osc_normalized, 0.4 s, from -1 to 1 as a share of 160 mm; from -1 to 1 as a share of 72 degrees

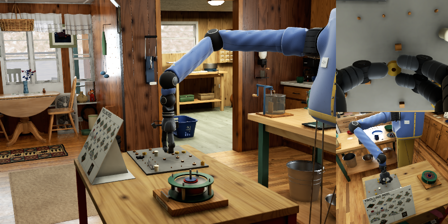R 766 -397 888, 0 4 -100, 4 -100 -4, 11, tips 0 -17 158, 15 16 160, -15 16 160. Base. Camera 1013 1394 1396, -13 -98 -17, -99 14 -3

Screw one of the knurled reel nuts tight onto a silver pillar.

[0.080, 0.667, 0.098, -0.003, -0.001, 0.189, 1.00, 0.000, 0.000, 0.000, 0.000, 0.000, 0.000, 0.000, 0.000, 0.000, 0.000, 0.000, 0.000]
